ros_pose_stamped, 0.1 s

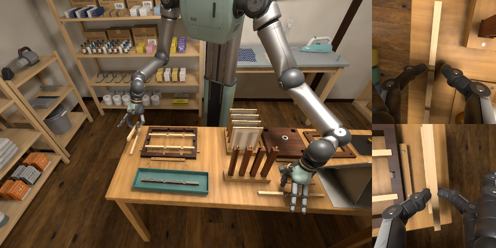R 562 -176 86, 42 6 -91, 51 -84 18, 5, tips 0 -12 144, 23 84 143, 0 11 146, -23 81 144. L 429 621 51, 22 -13 -97, -82 -56 -11, 22, tips 0 20 145, 23 -102 129, 0 -19 147, -23 -103 129. Base. Camera 961 526 794, -57 -46 -69, -60 80 -4
right_pose: {position: {x: 0.5622, y: -0.1757, z: 0.0858}, orientation: {x: 0.934, y: 0.282, z: 0.215, w: 0.033}}
right_gripper: {position: 0.0051}
right_thumb: {thumb_x: 0.0000, thumb_y: -0.0121, thumb_z: 0.1438}
right_index: {index_x: 0.0230, index_y: 0.0841, index_z: 0.1430}
right_middle: {middle_x: 0.0000, middle_y: 0.0108, middle_z: 0.1458}
right_ring: {ring_x: -0.0230, ring_y: 0.0812, ring_z: 0.1442}
left_pose: {position: {x: 0.4293, y: 0.6210, z: 0.0507}, orientation: {x: 0.875, y: -0.466, z: 0.128, w: 0.007}}
left_gripper: {position: 0.0216}
left_thumb: {thumb_x: 0.0000, thumb_y: 0.0202, thumb_z: 0.1450}
left_index: {index_x: 0.0230, index_y: -0.1024, index_z: 0.1291}
left_middle: {middle_x: 0.0000, middle_y: -0.0190, middle_z: 0.1467}
left_ring: {ring_x: -0.0230, ring_y: -0.1028, ring_z: 0.1290}
base: {forward: 0.0000, left: 0.0000, turn_left: 0.000}

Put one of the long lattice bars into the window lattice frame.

right_pose: {position: {x: 0.5619, y: -0.1756, z: 0.0858}, orientation: {x: 0.934, y: 0.282, z: 0.215, w: 0.032}}
right_gripper: {position: 0.0000}
right_thumb: {thumb_x: 0.0000, thumb_y: 0.0118, thumb_z: 0.1306}
right_index: {index_x: 0.0230, index_y: 0.0884, index_z: 0.1406}
right_middle: {middle_x: 0.0000, middle_y: -0.0262, middle_z: 0.1208}
right_ring: {ring_x: -0.0230, ring_y: 0.0811, ring_z: 0.1443}
left_pose: {position: {x: 0.4360, y: 0.6203, z: 0.0422}, orientation: {x: 0.875, y: -0.466, z: 0.128, w: 0.007}}
left_thumb: {thumb_x: 0.0000, thumb_y: 0.0206, thumb_z: 0.1452}
left_index: {index_x: 0.0230, index_y: -0.1022, index_z: 0.1294}
left_middle: {middle_x: 0.0000, middle_y: -0.0190, middle_z: 0.1470}
left_ring: {ring_x: -0.0230, ring_y: -0.1020, ring_z: 0.1291}
base: {forward: -0.0001, left: 0.0000, turn_left: 0.000}
